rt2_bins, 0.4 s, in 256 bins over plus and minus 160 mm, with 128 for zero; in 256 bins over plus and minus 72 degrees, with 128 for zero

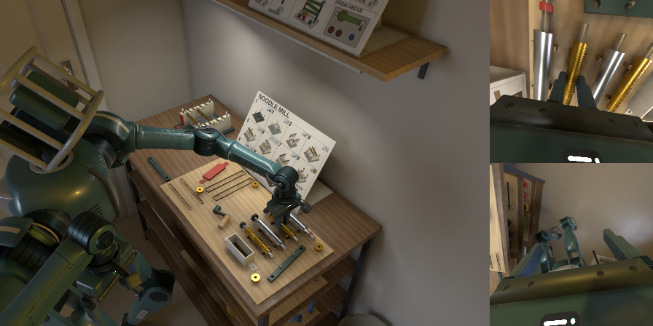R 282 -266 1114, -1 0 -100, -26 -97 0, 110. L 610 211 842, 0 0 -100, -71 -71 0, 21. Base. Camera 610 -654 1854, -11 75 -65, 99 14 0

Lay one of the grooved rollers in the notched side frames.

0 128 128 128 128 128 128 0 110 152 156 130 126 128 255 128 128 128
